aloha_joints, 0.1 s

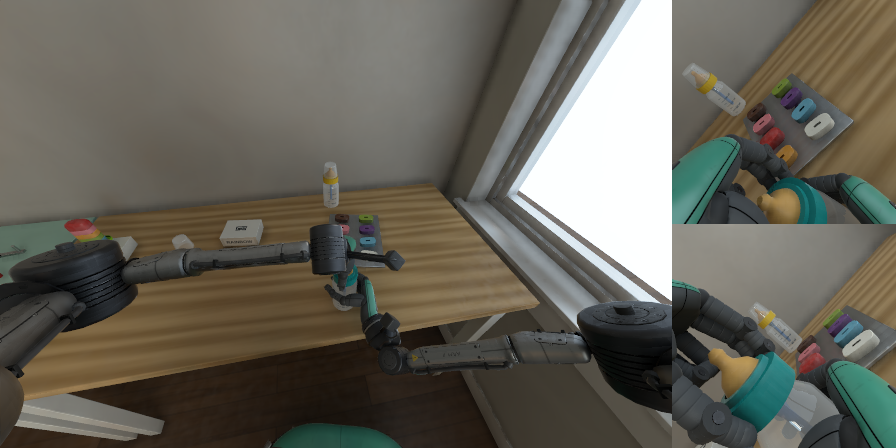R joints 61 33 -117 99 -60 -62 -145, 448 37 76, 40 91 -7, 92 -40 1, 25, tips 15 23 123, 20 68 124, 5 58 125, -12 64 121, -27 79 109. L joints 67 33 -83 118 30 -85 76, 439 9 129, 0 1 -100, -99 11 0, 55, tips 15 -8 124, 24 -79 126, 6 -77 126, -10 -40 66, -22 -39 59. Torso joints 292. Base. Head 4 38. Camera 120 5 573, 74 5 -67, 7 -100 -1
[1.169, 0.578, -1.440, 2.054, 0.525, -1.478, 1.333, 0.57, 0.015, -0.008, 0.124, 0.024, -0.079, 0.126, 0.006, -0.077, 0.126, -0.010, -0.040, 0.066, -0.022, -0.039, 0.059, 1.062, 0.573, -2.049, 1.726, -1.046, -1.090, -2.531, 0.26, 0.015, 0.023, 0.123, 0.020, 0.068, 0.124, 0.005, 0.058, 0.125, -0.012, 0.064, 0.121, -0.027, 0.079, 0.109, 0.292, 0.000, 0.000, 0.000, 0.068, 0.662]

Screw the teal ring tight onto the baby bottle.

[1.218, 0.700, -1.461, 2.056, 0.714, -1.144, 0.900, 0.38, 0.018, -0.042, 0.118, 0.022, -0.062, 0.123, 0.006, -0.064, 0.121, -0.010, -0.040, 0.063, -0.021, -0.039, 0.056, 1.064, 0.572, -2.049, 1.727, -1.043, -1.086, -2.533, 0.10, 0.016, 0.049, 0.117, 0.020, 0.054, 0.121, 0.004, 0.051, 0.122, -0.012, 0.059, 0.119, -0.027, 0.078, 0.109, 0.292, 0.000, 0.000, 0.000, 0.068, 0.662]
